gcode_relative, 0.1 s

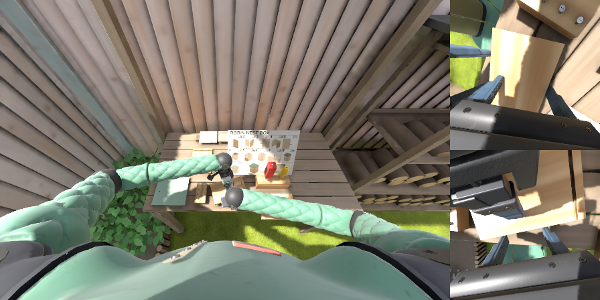R 419 -31 804, 22 6 -97, 27 -96 0, 70. L 510 -5 816, -18 -6 -98, 94 26 -19, 88. Base. Head 0 52. Camera 136 0 1643, 61 0 -79, 0 -100 0

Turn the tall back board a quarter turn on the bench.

T1 G91 G1 X1.3 Y5.5 Z-0.3 A0.1 B0.0 C-3.6 S70.1
T2 G91 G1 X2.0 Y0.8 Z-0.6 A-0.1 B-0.2 C-3.7 S85.1
